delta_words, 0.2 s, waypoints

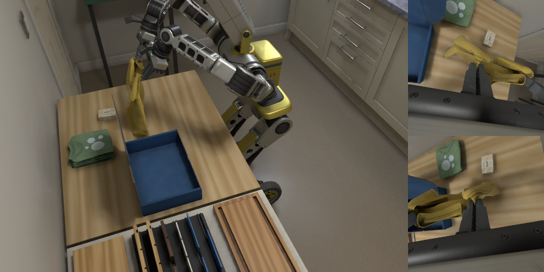R -292 794 1227, -41 83 -39, -34 26 91, 3. L -243 777 1088, -56 83 5, -31 -26 92, 3. Base. Camera 1052, -2 71 70, 100 2 0

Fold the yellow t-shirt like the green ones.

R right 20 down 20 away 20 cw 3 tipright 3 close 3 L right 30 down 30 away 20 tipaway 2 ccw 3 tipright 2 close 2 B500500500
